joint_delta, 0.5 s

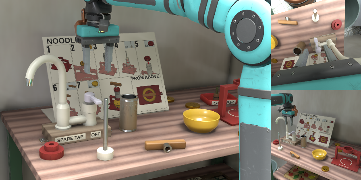R joints 7 2 89 0 89 9, 675 -80 224, 0 0 -100, 28 96 0, 52. Camera -227 665 515, 68 -68 -29, -70 -72 4

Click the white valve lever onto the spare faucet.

done
